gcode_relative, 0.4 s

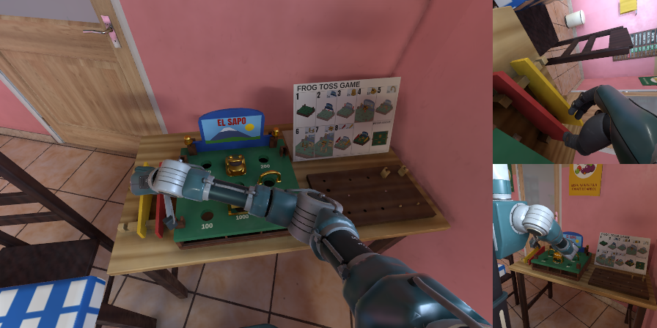R 546 213 112, 60 -1 -80, 4 100 2, 29, tips 15 25 124, 24 69 125, 6 69 126, -10 40 66, -21 39 59. Base. Head -8 50. Camera 130 -11 672, 63 -9 -77, -14 -99 0

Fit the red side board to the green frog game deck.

G91 G1 X6.3 Y5.0 Z-15.6 A-1.0 B0.1 C1.0 S28.9
